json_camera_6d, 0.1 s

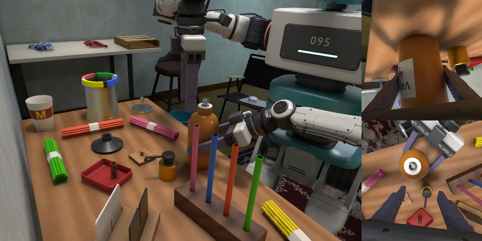R 17 -51 680, -3 90 44, 15 44 -89, 72. L 51 66 784, -80 31 51, -38 39 -84, 86. Base. Camera 463, 3 -90 -43
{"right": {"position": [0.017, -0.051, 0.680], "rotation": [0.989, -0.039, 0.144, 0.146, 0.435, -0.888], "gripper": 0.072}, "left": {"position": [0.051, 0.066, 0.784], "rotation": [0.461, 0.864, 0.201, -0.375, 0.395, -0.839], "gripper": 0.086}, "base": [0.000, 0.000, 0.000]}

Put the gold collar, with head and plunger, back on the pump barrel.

{"right": {"position": [-0.006, -0.011, 0.681], "rotation": [0.998, 0.014, 0.053, 0.042, 0.439, -0.897], "gripper": 0.072}, "left": {"position": [0.051, 0.066, 0.784], "rotation": [0.461, 0.865, 0.199, -0.375, 0.394, -0.839], "gripper": 0.076}, "base": [0.000, 0.000, 0.000]}
